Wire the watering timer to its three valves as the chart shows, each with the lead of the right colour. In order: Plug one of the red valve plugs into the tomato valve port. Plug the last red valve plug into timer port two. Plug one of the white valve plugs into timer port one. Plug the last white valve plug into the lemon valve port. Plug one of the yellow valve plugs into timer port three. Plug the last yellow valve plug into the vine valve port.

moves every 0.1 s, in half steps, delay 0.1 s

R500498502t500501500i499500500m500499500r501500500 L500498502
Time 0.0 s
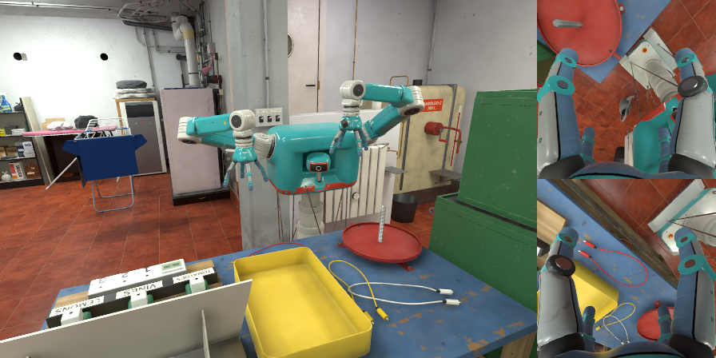C517 R479577495500600500596500528126t500427623i572500623m500572623r428500623e422536538 L575555517501600499404500473126t500573623i573500623m500427623r427500623e640514547

R500504496498496502500t500509500i491500500m500491500r509500500
R499514486495488508500t500512500i488500500m500488500r512500500
R498530472491476515500t500511500i489500500m500489500r511500500
R497544458490464523500t500508499i490500499m500490499r510500499
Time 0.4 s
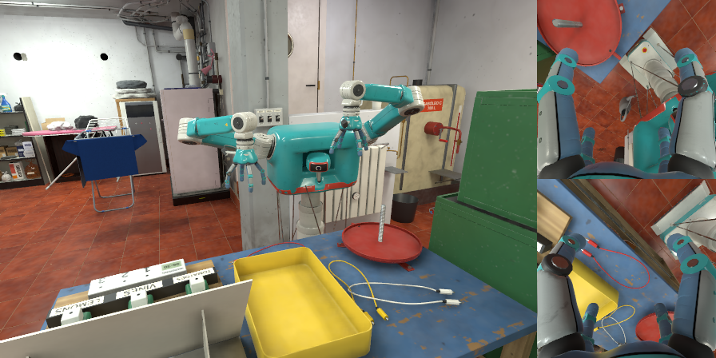C517 R478580491494600496593507537109t500439623i561500624m500561624r439500624e423537535 L575555517501600499404500473126t500573623i573500623m500427623r427500623e640514547

R496558448488454531500t500506500i489500500m500489500r511500500
R496568440487448537500t500505500i489500500m500489500r511500500
R495574436489446541500t500505500i488500500m500488500r512500500
R495574434493446545500t500507500i489500500m500489500r511500500
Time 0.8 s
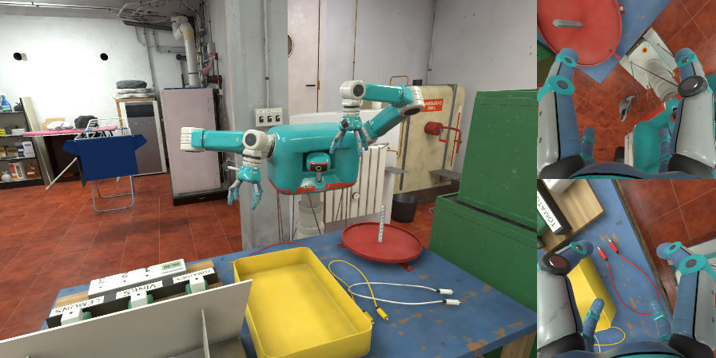C517 R477595478473594482567533567089t500446623i549500623m500549623r451500623e428546523 L575555517501600499404500473126t500573623i573500623m500427623r427500623e640514547

R495576434497448546500t500508500i489500500m500489500r511500500
R495576436500450548500t500509500i488500500m500488500r512500500
R496574440502456548500t500508500i488500500m500488500r512500500e543542455
R496568446503462544500t500509500i494500500m500494500r506500500
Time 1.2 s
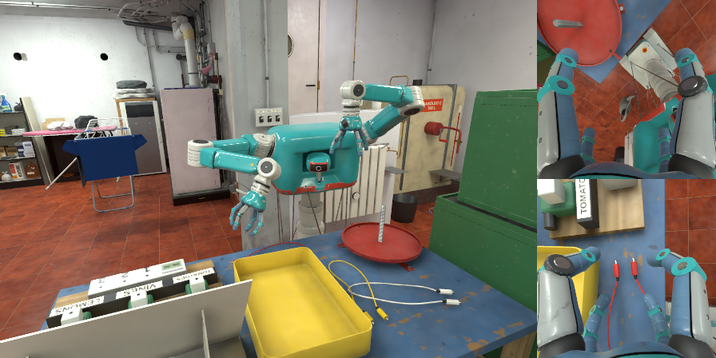C517 R476614461449579465519549585063t500457623i534500624m500534624r466500624e438556512 L575555517501600499404500473126t500573623i573500623m500427623r427500623e640514547

R497554458502472534500t500512500i495500500m500495500r505500500
R496540474502482522500t500504500i497500499m500497499r503500499
R497522488501490512500t500510497i482500494m500482494r518500494
Rt500504500i499500500m500499500r501500500
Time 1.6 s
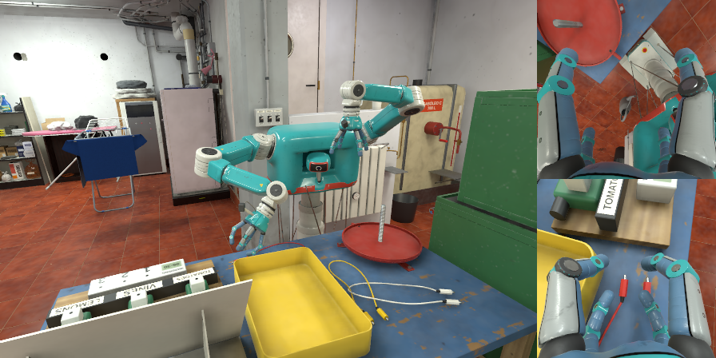C517 R475622456442571460501549587049t500466623i528500622m500528622r472500622e443562508 L575555517501600499404500473126t500573623i573500623m500427623r427500623e640514547

Rt500510498i489500497m500489497r511500497
Rt500501501i508500502m500508502r492500502
Rt500499501
Ri508500502m500508502r492500502
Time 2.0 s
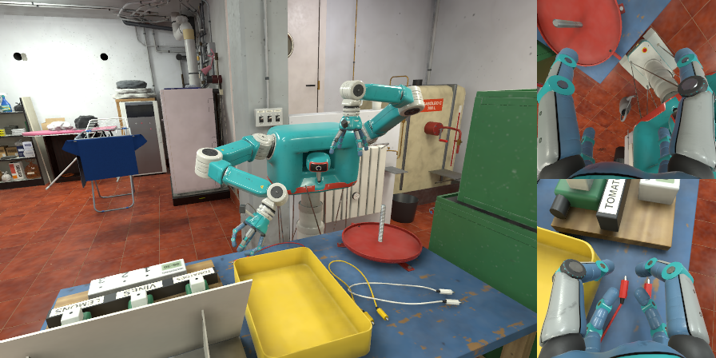C517 R475622456442571460501550587042t500471623i527500622m500527622r473500622e443562508 L575555517501600499404500473126t500573623i573500623m500427623r427500623e640514546

hold
R498494502
hold
hold
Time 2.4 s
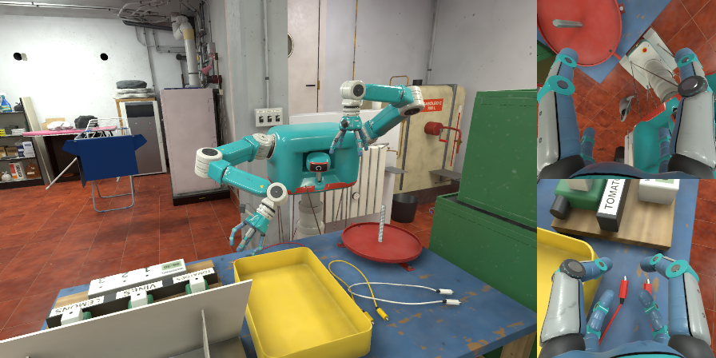C517 R475621456442571460501550587047t500470623i530500623m500530623r470500623e443561508 L575555517501600499404500473126t500573623i573500623m500427623r427500623e640514546

R500500502t500501500i499500500m500499500r501500500
R502516502t500505500i495500500m500495500r505500500
R504534502
R506550502t500505498i494500498m500494498r506500498
R504558502498500500500t500514494i480500492m500480492r520500492
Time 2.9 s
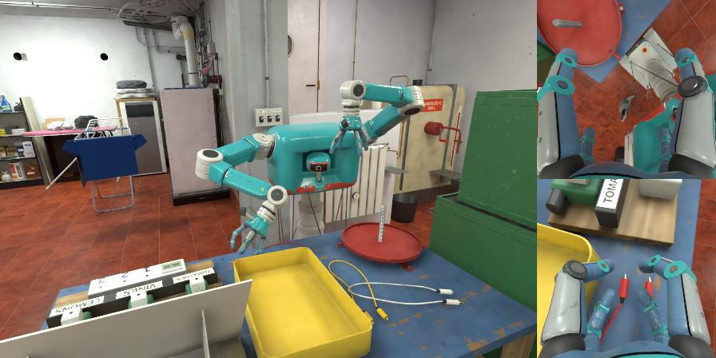C517 R476628456442571460501550587038t500474623i526500623m500526623r474500623e445566507 L575555517501600499404500473126t500573623i573500623m500427623r427500623e640514546

R502548502t500505498i494500498m500494498r506500498
R500532502t500508497i488500495m500488495r512500495
R500516502t500492503i510500504m500510504r490500504
Rt500493503m500511504r488500505
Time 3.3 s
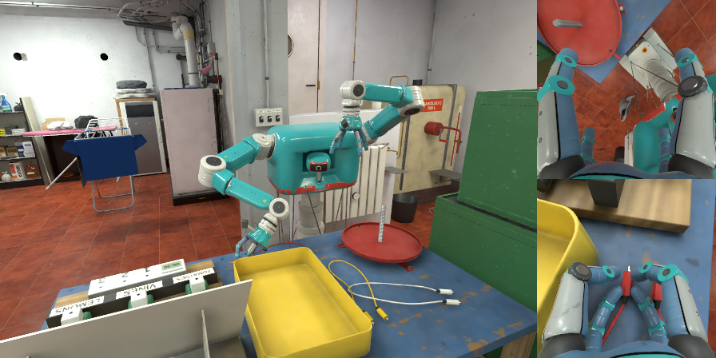C517 R477636456442570459501551586021t500482620i515500619m500516619r485500619e446570506 L575555517500600499404500473126t500573623i573500623m500427623r427500623e640514546

Rm500513505r486500506
Rm500513505r487500505
Rm500514505r486500505
Rt500503501i497500501m500505504r495500504
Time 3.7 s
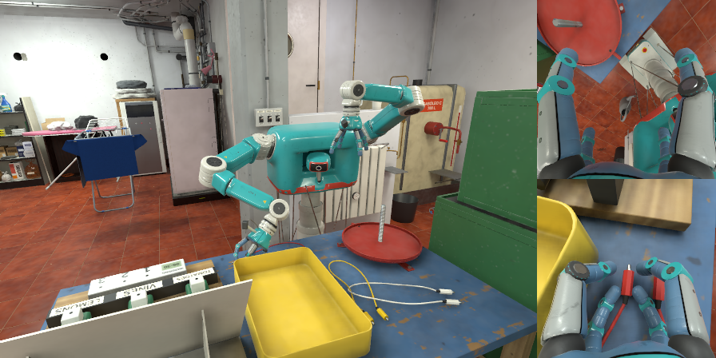C517 R477636456442570459501551586030t500475623i525500623m500519621r481500622e446570506 L575555517500600499404500473126t500573623i573500623m500427623r427500623e640514546

R498508506t500504500m500500502r500500502
R496508506t500505500i495500500m500499501r502500501
R494508506t500505500i494500500m500497501r503500501
Rt500505500i494500500m500503501r498500501
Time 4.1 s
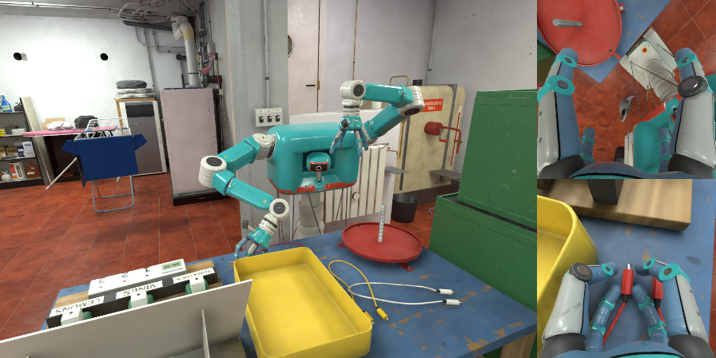C517 R477636457442571459501551586024t500480623i521500623m500517622r483500622e446570506 L575555517500600499404500473126t500573623i573500623m500427623r427500623e640514546

Rt500505500i495500500
Rt500505500i494500500
Rt500505500i494500500
Rt500505500i494500500r497500501
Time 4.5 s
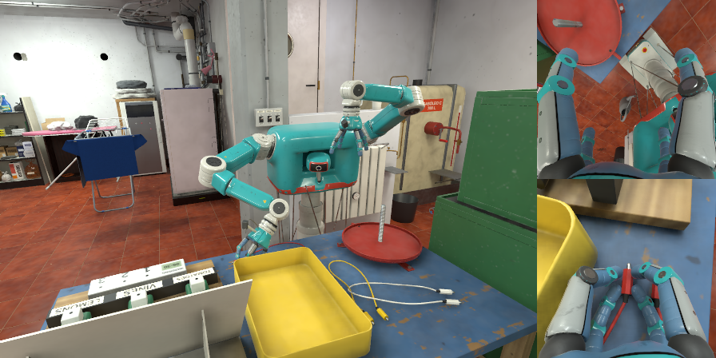C517 R477636457442571459501551586017t500487623i514500624m500517622r483500622e446570506 L575555517500600499404500473126t500573623i573500623m500427623r427500623e640514546

Rt500505500i494500499
Rt500505500i494500499
Rt500505500i494500500
Rt500505500i495500500
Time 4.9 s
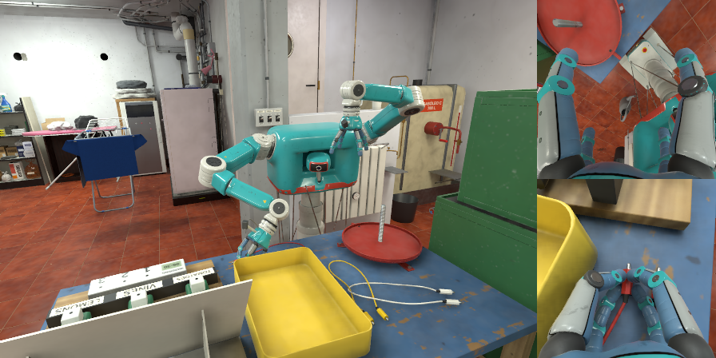C517 R477636457442571459501551586011t500492624i508500624m500517622r483500622e446570506 L575555517500600499404500473126t500573623i573500623m500427623r427500623e640514546

Rt500503499i498500499m500502501r499500501
Rt500514491i480500486m500484492r517500491
Rt500525479i465500467m500468477r533500476
Rt500531469i459500450m500460462r541500461
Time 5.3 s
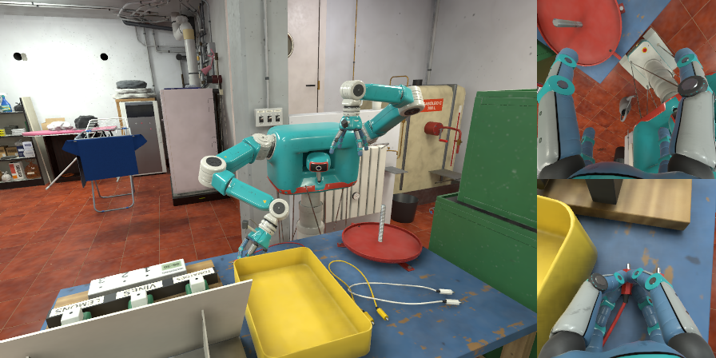C517 R476636457442570459501551586005t500496622i507500623m500514621r485500621e446570506 L575555517501600499404500473126t500573623i573500623m500427623r427500623e640514546

Rt500528472i460500452m500463465
Rt500527474i460500453m500462464r538500464
Rt500526475r538500463
hold
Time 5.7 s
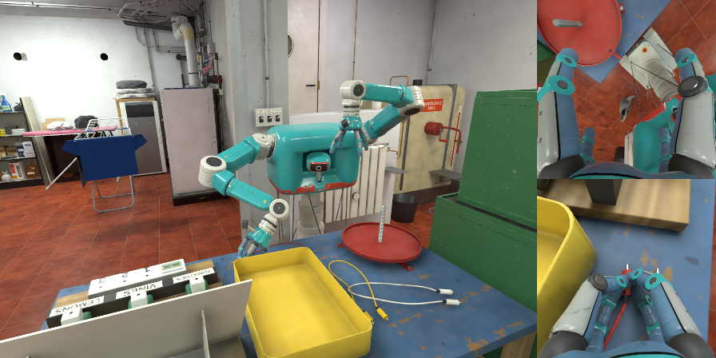C517 R476636457442570459501551586003t500498620i506500622m500515621r486500621e446570506 L575555517500600499404500473126t500573623i573500623m500427623r427500623e640514546

Rm500462463
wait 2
R498490502
R498470502
R498438500t500524478i462500458m500464467r536500467
R498410502500502498500t500519484i466500468m500469476r531500476
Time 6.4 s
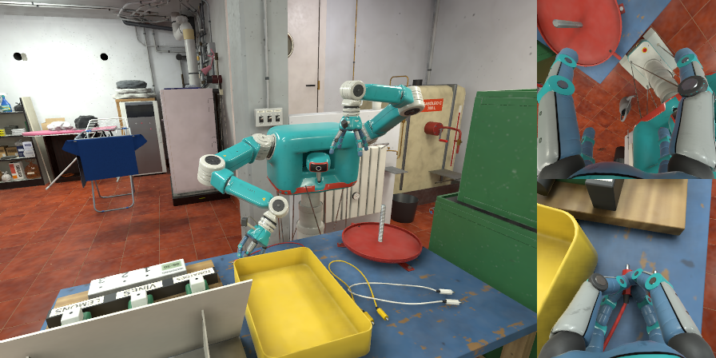C517 R476629457442571459501550586003t500499620i506500622m500515621r486500621e445566507 L575555517501600499404500473126t500573623i573500623m500427623r427500623e640514546

R496392498498504494500t500518485i468500471m500471478r529500478
R496382494495504490500
R491378493493506486500
R487378491491510483500
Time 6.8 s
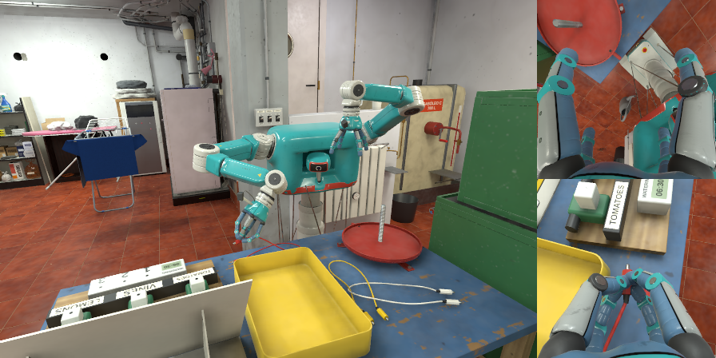C517 R475601455447574459509554584003t500498620i506500622m500515621r486500621e440554510 L575555517501600499404500473126t500573623i573500623m500427623r427500623e640514546

R483382485488512475500
R480386477484516469500
R474394472481522459500
R469406466480528451500e476464534
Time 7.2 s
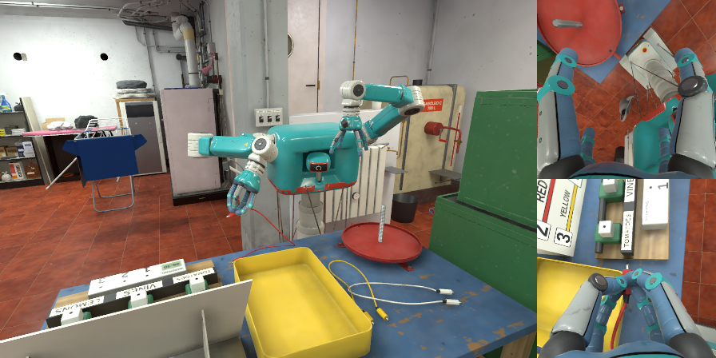C517 R471581450459580456531557576003t500498620i506500622m500515621r486500621e434545517 L575555517501600499404500473126t500573623i573500623m500427623r427500623e640514546

R465428460480532445500
R463448459480534441500t500519484i466500468m500469476r531500476
R461470457484534439500t500522481i464500463m500466471r534500471
R461488457487534437500t500519484i466500468m500469476r531500476
